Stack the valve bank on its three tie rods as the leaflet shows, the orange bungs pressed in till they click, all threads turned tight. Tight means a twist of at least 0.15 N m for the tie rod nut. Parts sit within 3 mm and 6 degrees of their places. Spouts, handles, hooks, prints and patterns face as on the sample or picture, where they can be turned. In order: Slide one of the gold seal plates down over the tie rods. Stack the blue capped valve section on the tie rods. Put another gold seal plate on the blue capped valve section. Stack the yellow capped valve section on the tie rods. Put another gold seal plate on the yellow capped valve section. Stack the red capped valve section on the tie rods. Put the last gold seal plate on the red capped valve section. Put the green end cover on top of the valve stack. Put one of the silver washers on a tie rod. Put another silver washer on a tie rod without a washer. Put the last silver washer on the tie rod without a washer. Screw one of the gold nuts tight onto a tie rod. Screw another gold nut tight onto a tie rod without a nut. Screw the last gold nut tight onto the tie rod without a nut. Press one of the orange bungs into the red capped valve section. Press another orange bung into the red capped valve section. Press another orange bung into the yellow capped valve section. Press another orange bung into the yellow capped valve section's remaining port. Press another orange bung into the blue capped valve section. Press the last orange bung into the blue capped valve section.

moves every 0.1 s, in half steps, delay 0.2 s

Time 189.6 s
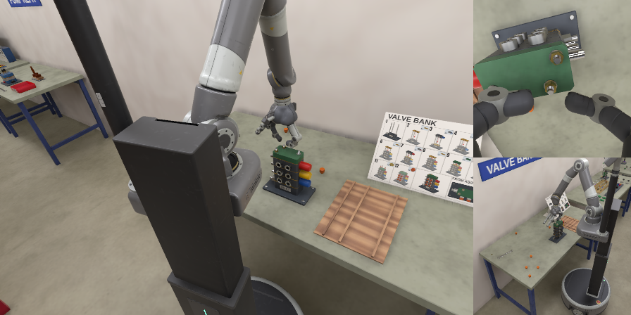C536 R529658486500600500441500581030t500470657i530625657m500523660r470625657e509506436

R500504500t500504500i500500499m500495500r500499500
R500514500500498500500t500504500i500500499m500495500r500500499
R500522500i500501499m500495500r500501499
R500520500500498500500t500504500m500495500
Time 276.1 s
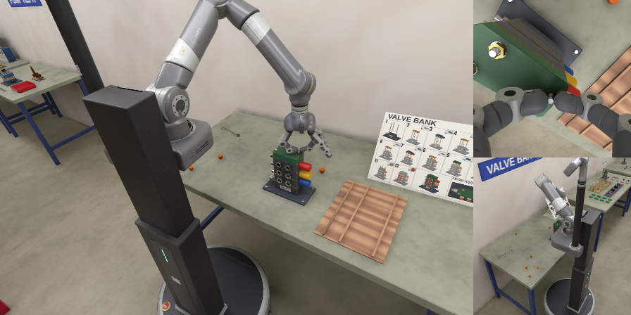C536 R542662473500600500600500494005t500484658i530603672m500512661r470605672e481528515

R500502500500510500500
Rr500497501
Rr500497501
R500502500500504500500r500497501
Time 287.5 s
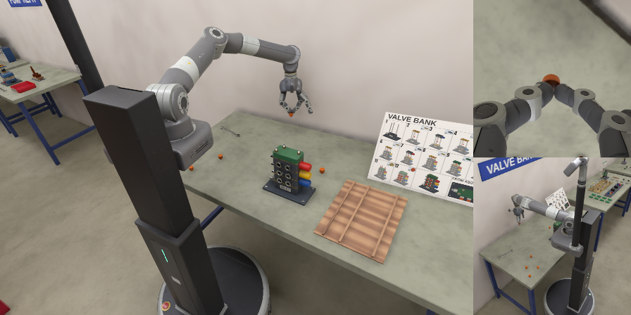C536 R553671584501600501600499493000t500489676i530597676m500512678r470595676e467570547

R535398425498492500500e507436470
R533402423498494502500e511442468
R533414427498494502500e515450468
R527440444e514464474
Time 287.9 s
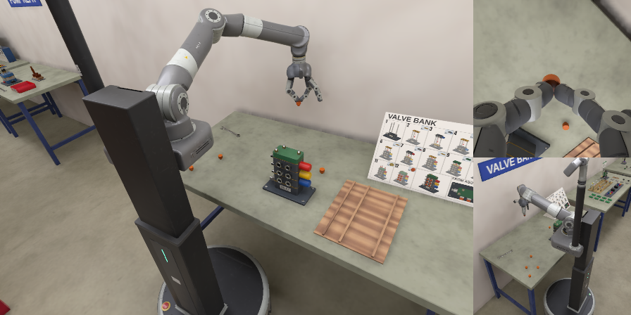C536 R560648568501600501600499498000t500489676i530597676m500512678r470595676e468553541

R515466466
R506486486
hold
hold
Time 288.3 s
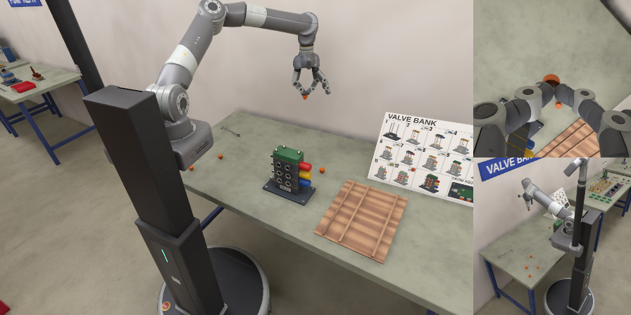C536 R565636557500600501600500500000t500489676i530597676m500512678r470595676e471544535

hold
B499500498
B495500489
R500500498 B488500473
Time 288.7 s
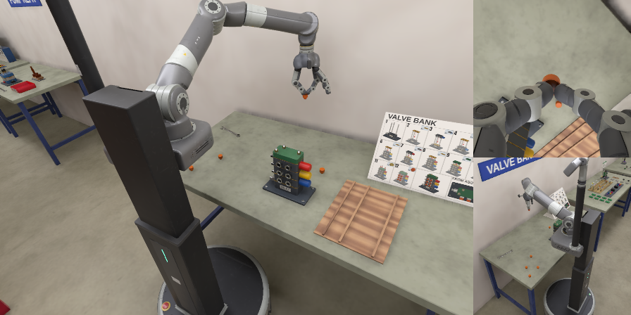C536 R565636557500600500600500500000t500489676i530597676m500512678r470595676e471544535

R502498494 B480501456
R504498492 B474501444
B472502438
R498500500 B471502437
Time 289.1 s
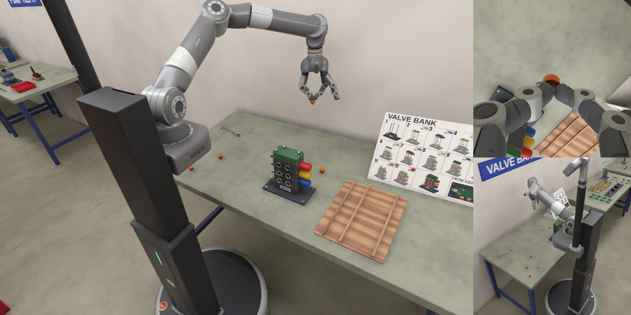C536 R572637537500600499600500490000t500489676i530597676m500512678r470595676e475544527

B473501443
B478501454
B485501466
B492500483
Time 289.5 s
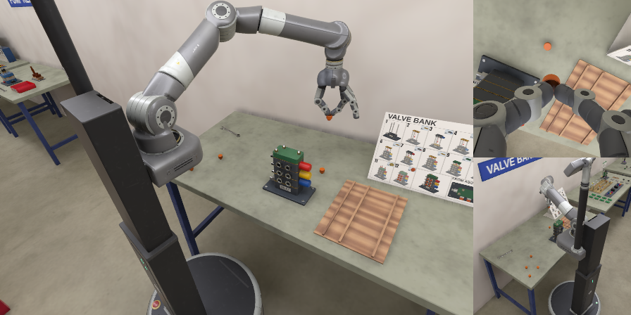C536 R578636498500600500596500473000t500489676i530597676m500512678r470595676e482544506

R500502508 B494500498
B487500505
B474500509
B462500512
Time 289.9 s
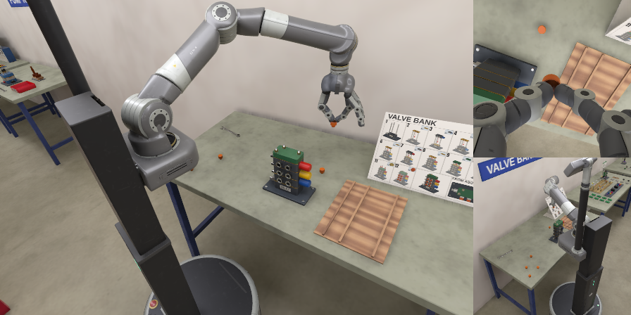C536 R578637489500600500595501468000t500489676i530597676m500512678r470595676e483544498

R496494494500500498500 B453500515
B445499518
B440499520
B438499519
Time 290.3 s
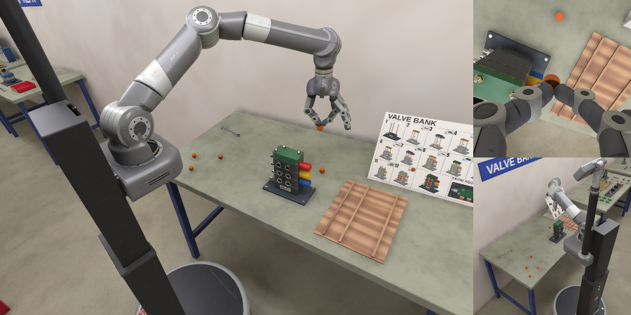C536 R562636483500600500596500472000t500489676i530597676m500512678r470595676e469544491

B438499519
B441499519
B447499516
B454499514
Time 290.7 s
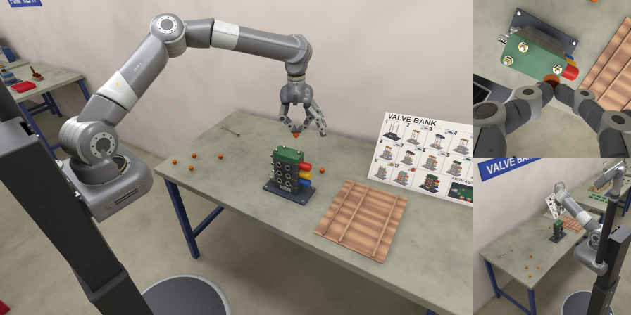C536 R537636475500600500597500478000t500489676i530597676m500512678r470595676e444544477

B463500511
B475500507
B488500504
hold
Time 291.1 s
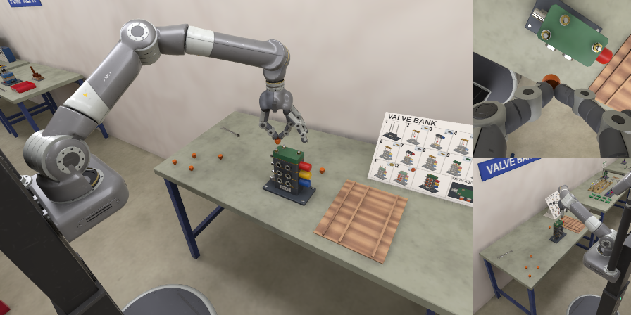C536 R521636467501600500598499481000t500489676i530597676m500512678r470595676e426544465

hold
hold
hold
hold
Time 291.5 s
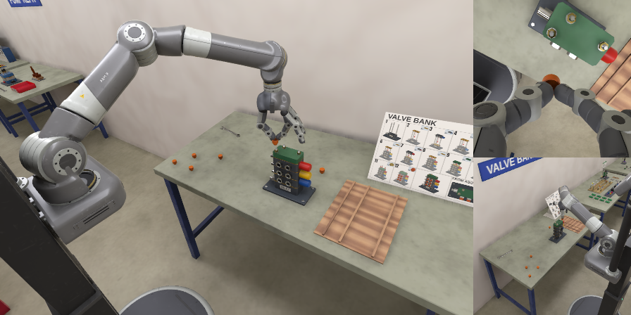C536 R520637468500600500598500482000t500489676i530597676m500512678r470595676e423544463

hold
hold
hold
R496504494502500500500
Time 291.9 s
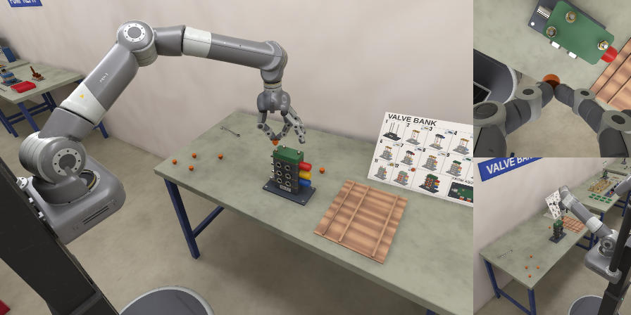C536 R520636467500600500598500482000t500489676i530597676m500512678r470595676e423544463

R492512490508500500500
R490526480526498500500
R491536470546496499500
R493542466558492497500
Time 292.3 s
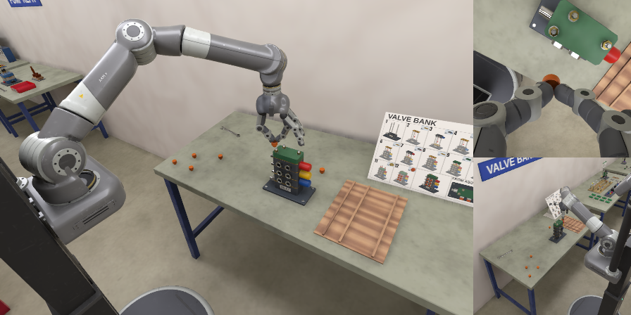C536 R518639466500600505598501483000t500489676i530597676m500512678r470595676e423543462

R495540470560490495500e555470415
R496538476558490491500e559486417
R496540478554490485500e563500415
R498542476552490477500e563512417
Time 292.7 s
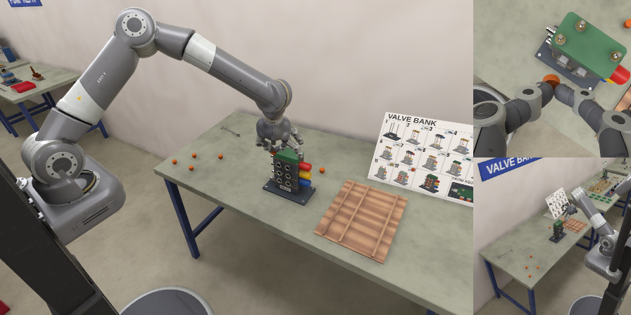C536 R517647460501589545599504490000t500489676i530597676m500512678r470595676e431535447

R498544474550492471500e563524419
R496544478545498467500e561534423
R496546480543504463500e559546427
R498544482539512459500e557556431
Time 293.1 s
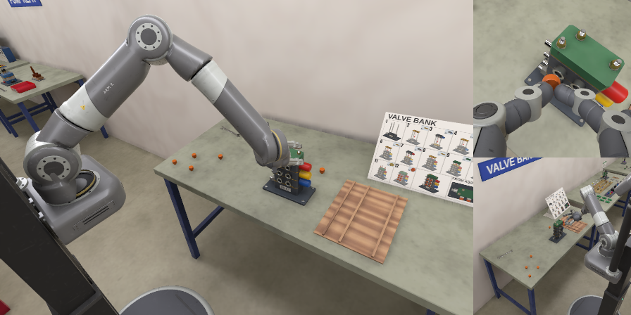C536 R516656456511565575599488496000t500489676i530597676m500512678r470595676e445537430

R498546482537520459500e555568433
R498546484537526459500e555586433
R500548486537530459500
R504550492533532463500
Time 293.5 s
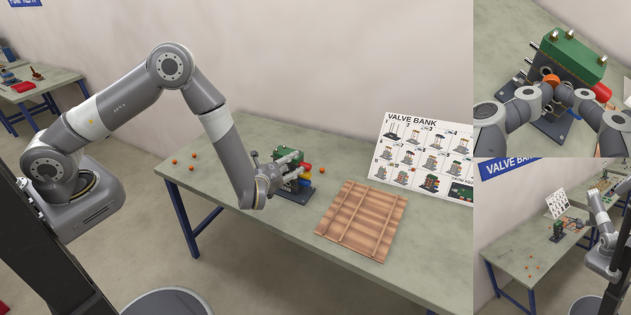C536 R516666453535535587590462479000t500489676i530597676m500512678r470595676e457549415

R508548496530532471500
R510532502520520484500
R508518506510508494500
R504506506
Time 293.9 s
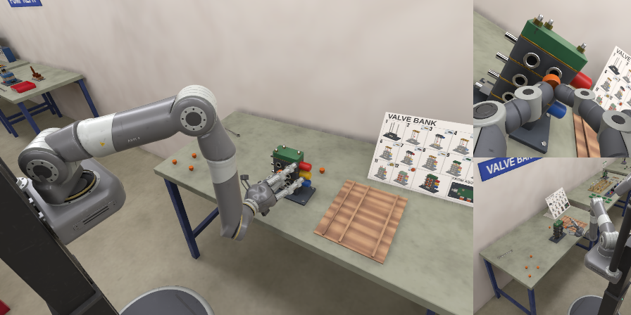C536 R518675451559503581571450450000t500489676i530597676m500512678r470595676e467572402

hold
hold
R512498512
R524498526
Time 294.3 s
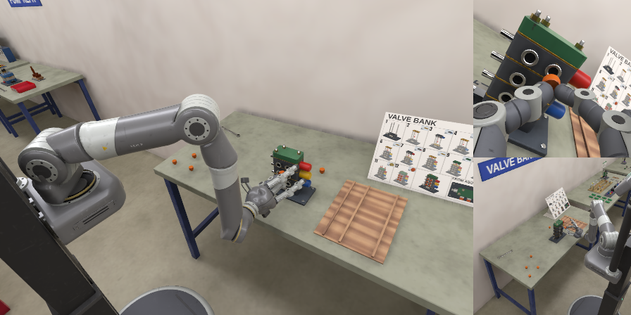C536 R519676452560500580569450448000t500489676i530597676m500512678r470595676e468578400

R522500526
R516500518498502500500
R512498514
R510498514
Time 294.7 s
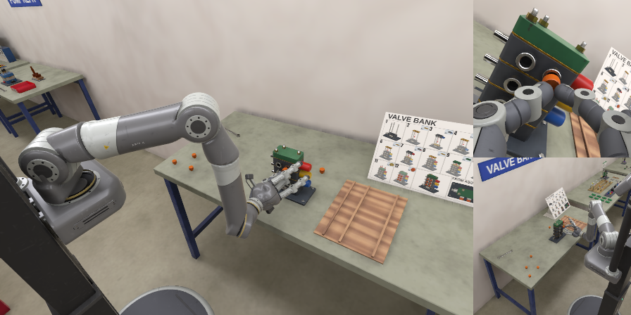C536 R523676456560500580569450448000t500489676i530597676m500512678r470595676e468578403

R510500514
R512500514
hold
hold
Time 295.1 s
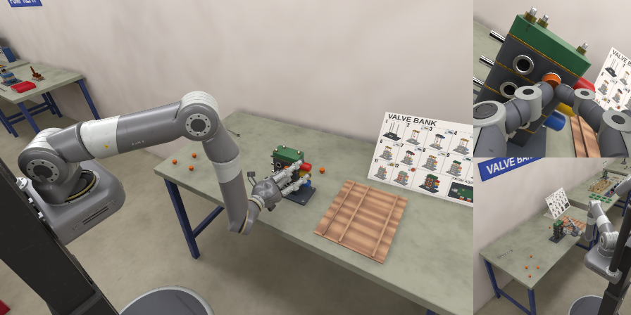C536 R525676459561501579569450448000t500489676i530597676m500512678r470595676e467578405

R506500504t500523486i500502499m500462477r500502499
R504500502t500511493i500513493m500478488r500513494
Rt500497499i500517490m500498498r500522487
R502500502t500492500i500523484m500506500r500521487
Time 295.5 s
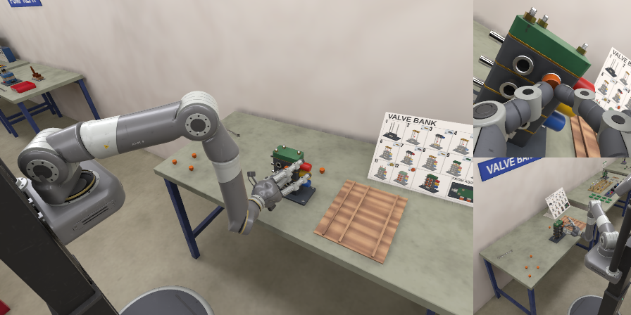C536 R525676459561501579569450448000t500489675i530598675m500512678r470596675e467578405

Rt500491501m500507501r500516489
Rt500490502i500510492r500511492
R498500500t500489502i500504496m500505501
R488500484t500484501i500502498m500510500
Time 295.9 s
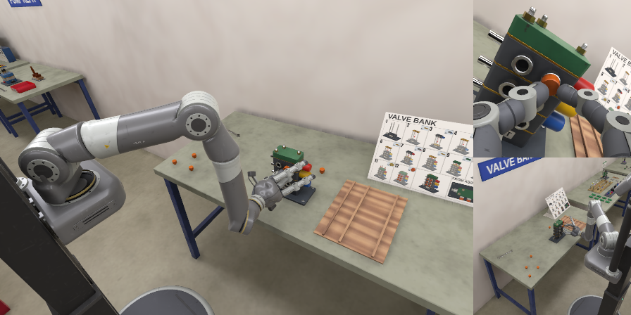C536 R525676459561501579569450448011t500483675i530622660m500517678r470621660e467578405

R475500470t500491500i500502498
R459500467500498500500t500496500i500504496m500506500
R440502475496496500500
R418506503486488504500t500501500
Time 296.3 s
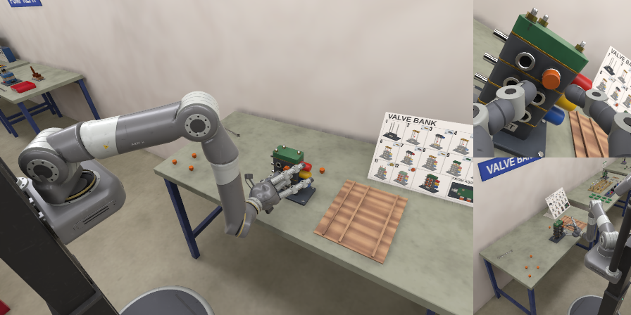C536 R521676455561501579569450448033t500470676i530622659m500526678r470624657e467578403

R401506534476478510500
R397506554466468517500i500503497
R401508566460464521500
R409508574458466523500i500503497
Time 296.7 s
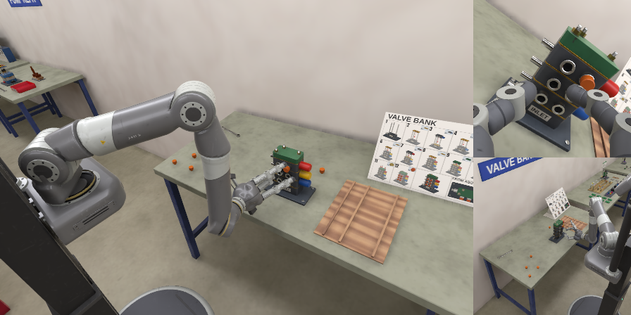C536 R502678458551515585577448463033t500470676i530622659m500527678r470625657e466571404

R415508579460468523500
R425510585462474523500
R434510587462480523500
R440510589462484519500i500503497
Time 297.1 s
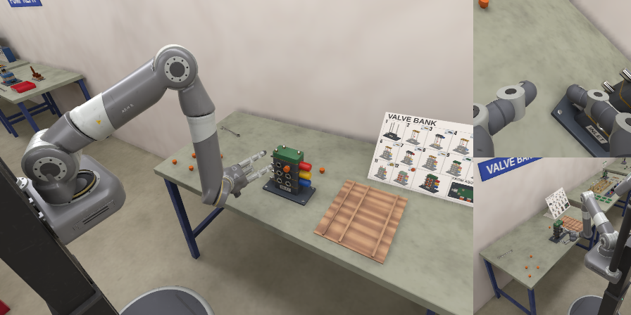C536 R482680474524547585590456498033t500470676i530621660m500527678r470625657e456553425

R444510593462488517500
R450510597460492515500
R456510595460494511500i500503497
R465510583462496507500
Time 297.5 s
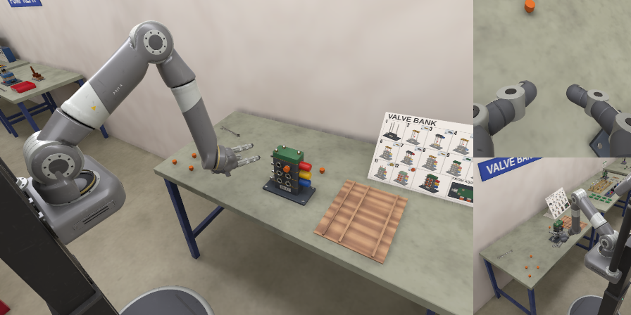C536 R468684494507571570594473519033t500470676i530620661m500527678r470625657e438541446

R473508570466498503500i500503497
R481508560472500500500i500503497
R485508554474500500500i500503497
R487508552476498500500i500503497
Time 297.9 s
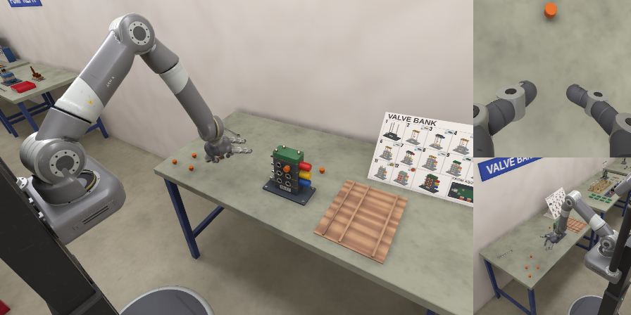C536 R461686511501587549595484527033t500470676i530618662m500527678r470625657e422537458

R487508552476498500500i500503497
R487508554474498500500i500504496
R487510558472498498500
R489512558472496498500i500506495
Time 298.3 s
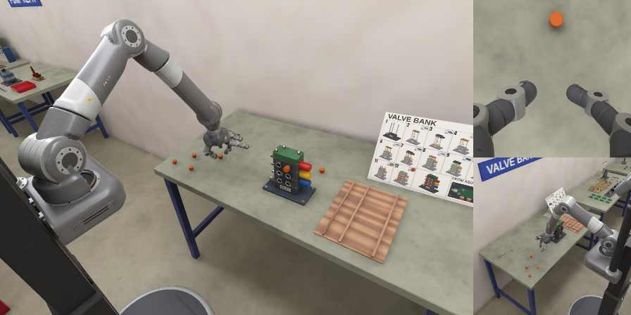C536 R458688523500595532594490531033t500470676i530616665m500527678r470625657e410542469

R491512556472496498500
R493512556474496498500
R491514556480496498500i500505496
R491518556486496498500i500505496
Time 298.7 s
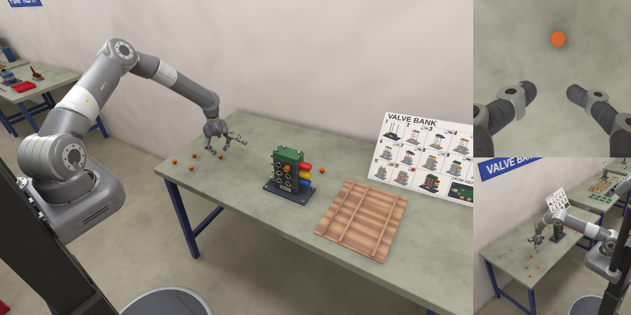C536 R456691535499599511593497536033t500470676i530618663m500527678r470625657e395557483

R493522552490498498500i500505496
R497520538494498498500i500504496
R496518522i500503497
R498510508
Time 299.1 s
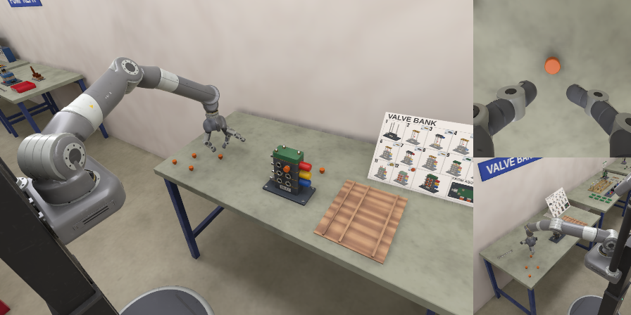C536 R454695547500600500592500538033t500470676i530622659m500527678r470625657e393573488

hold
R502500500
hold
R500502500t500504500m500497500
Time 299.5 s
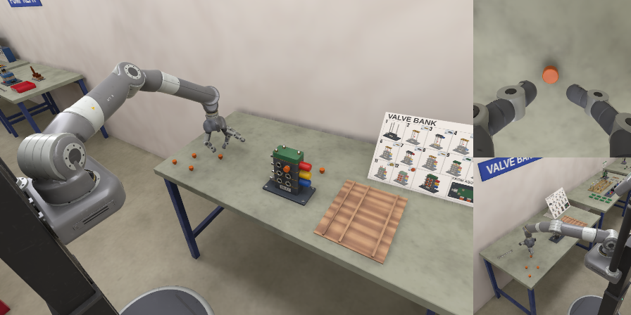C536 R454697549501600500592500538033t500470676i530625657m500527678r470625657e393578489

R500520498t500506500m500495500
R502542498t500506500m500495500
R502542500t500506500m500495500
R500528502t500506500m500495500
R498512500t500506500m500495500
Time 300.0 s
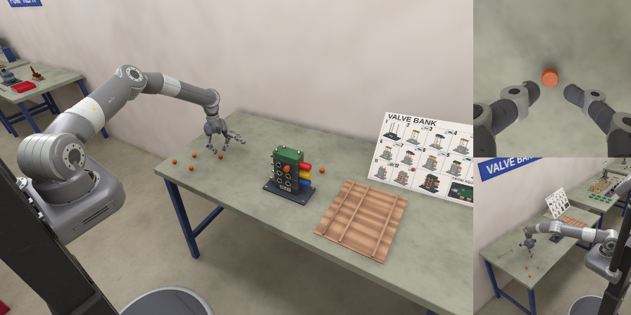C536 R454701549500600499592500538024t500475676i530625657m500523678r470625657e394581489

Rt500506500m500495500
Rt500506500m500495500
Rt500506500m500495500
Rt500506500m500495500
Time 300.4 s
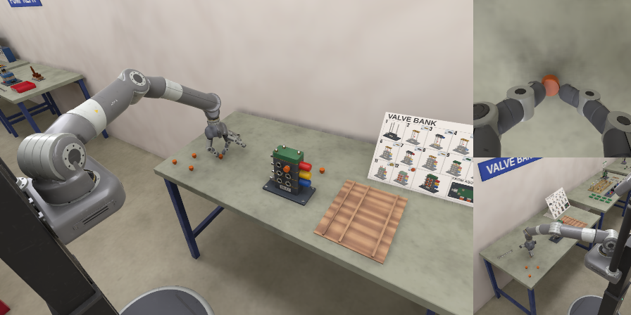C536 R454705549500600500592500538012t500482676i530625657m500517678r470625657e395584489

R500500500500500502500t500506500m500494500
Rm500494500
Rt500504498m500494497
Rt500515492i500495504m500478488r500495505
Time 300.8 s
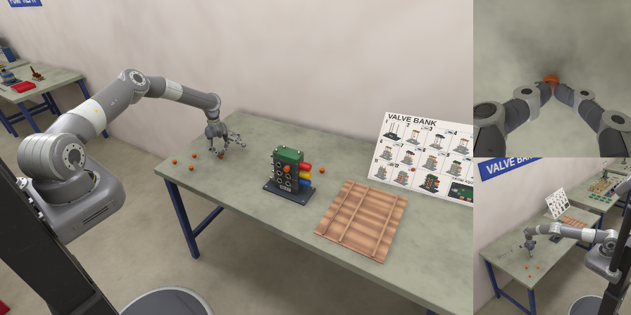C536 R454705549500600500592500538000t500488676i530625657m500512678r470625657e395584489

Rt500525486i500493506m500464477r500493506
Rt500529483i500493506m500458472r500493506
Ri500492506r500492506
Ri500492506r500492506
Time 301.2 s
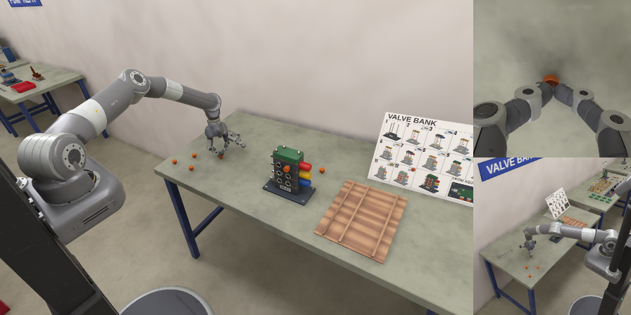C536 R454705549500600500592500538000t500489676i530621660m500512679r470621660e396584489

Ri500492506r500492506
Ri500492505r500492505
R502494498i500492505r500492505
R502486498i500492505r500493504
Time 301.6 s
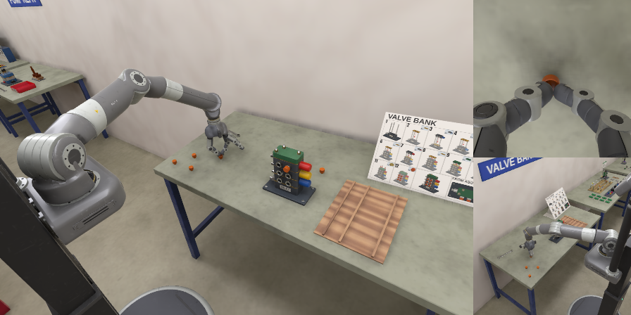C536 R454705549500600500592500538000t500489676i530612667m500512679r470612667e396584489

R500474500i500492505r500493504
R500466496
R502462482504502500500i500497501r500495502e480456498
R503464466508502500500e482438494
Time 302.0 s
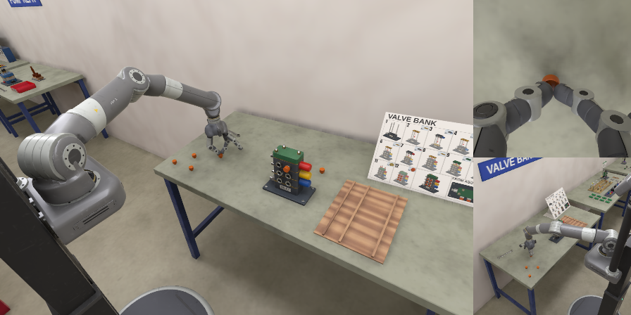C536 R454702549500600500592500538000t500489676i530602673m500512679r470603673e395581489

R503470454510502500500i500499500r500497501
R503476450514504502500i500497501r500496501
R505480448518504502500
R505482448522504502500
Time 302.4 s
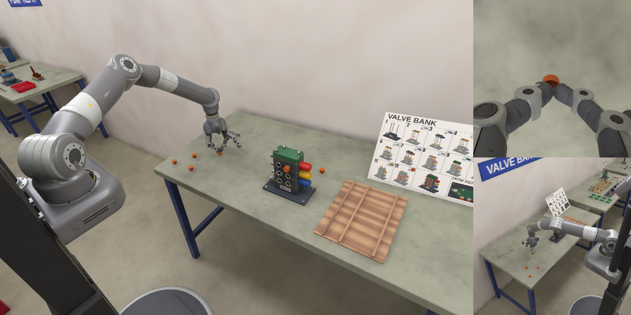C536 R454694542500600505593498537000t500489676i530599675m500512679r470597675e392568487

R505486448526506502500
R509488446528506502500
R509488450526504500500
R507488456522502500500
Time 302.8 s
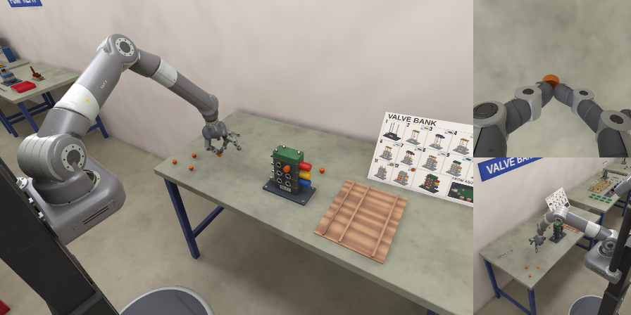C536 R456691531500597523594492533000t500489676i530596676m500512679r470594676e399551479

R505492462518502502500e569468441
R507494464518502502500e563478445
R507494462518500500500
R509492460520500500500
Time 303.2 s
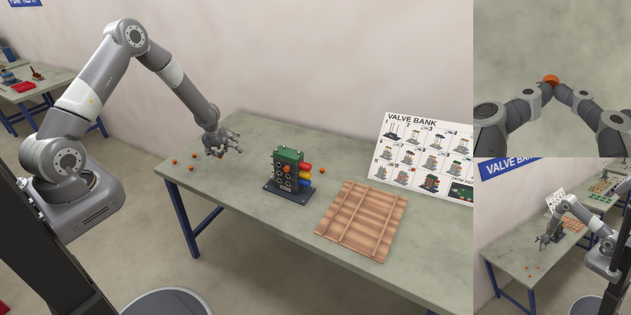C536 R457688522501592539595487529000t500489676i530596676m500512679r470594676e416539465

R511490454524502500500
R515492446526502498500
R523490434530502495500
R531488421536502491500
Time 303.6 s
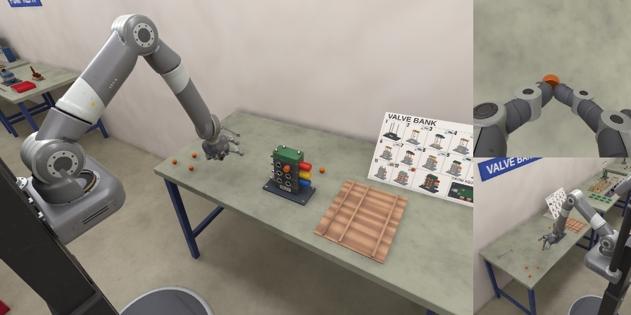C536 R459686513502585553595482525000t500489676i530596676m500512679r470594676e426536454

R538486411538506487500
R546488407538510485500
R554488407540512481500
R562490407542518479500e590568404
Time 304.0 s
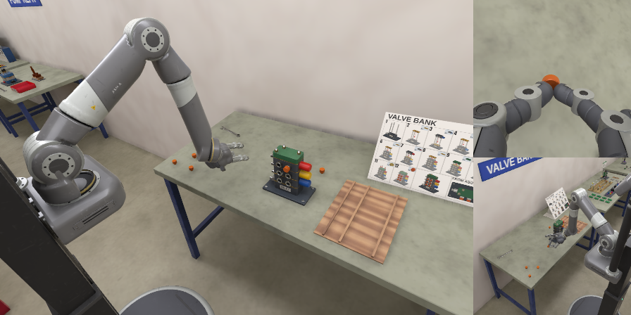C536 R466683496510569572594470516000t500489676i530596676m500512679r470594676e437539445

R570490411544524477500e588582392
R579490415544530475500e580594387
R585492425546534475500
R591494432546536477500
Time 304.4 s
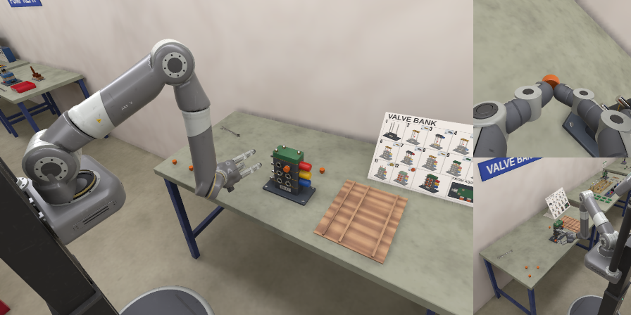C536 R480680476530542586588454492000t500489676i530596676m500512679r470594676e455552425

R595496444540530483500
R595494458530522487500
R568496479516512494500
R536498497506504498500
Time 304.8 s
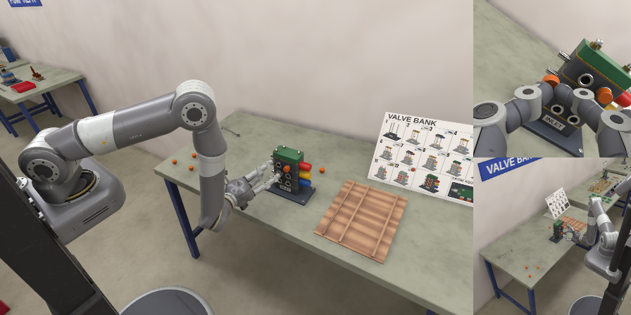C536 R501677461556508582573449455000t500489676i530596676m500512679r470594676e467573404

hold
R502500504
hold
hold
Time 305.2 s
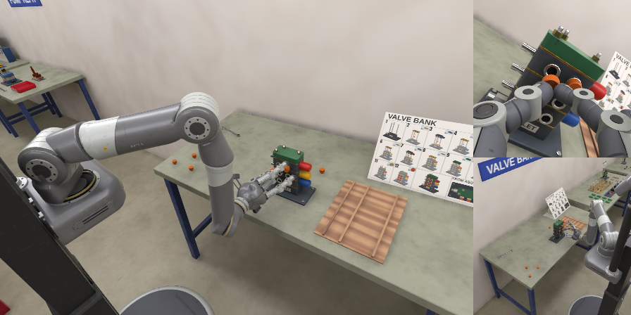C536 R511676458561500580569450448000t500489676i530596676m500512679r470594676e468577401

hold
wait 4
R510500514
R522498526
R520498524500502500500
